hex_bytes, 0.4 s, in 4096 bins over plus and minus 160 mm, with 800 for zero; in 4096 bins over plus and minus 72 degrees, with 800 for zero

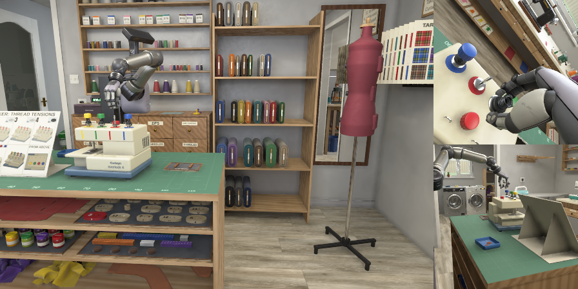R -451 97 1270, 0 100 0, -15 0 -99, 23, tips 13 21 105, 20 57 106, 6 56 105, -8 34 52. Base. Camera 388, 0 21 98, 100 0 0

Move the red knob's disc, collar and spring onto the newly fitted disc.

8ECA07866800800800BF28067EF7FE80080080080180D80B80080480E800800800
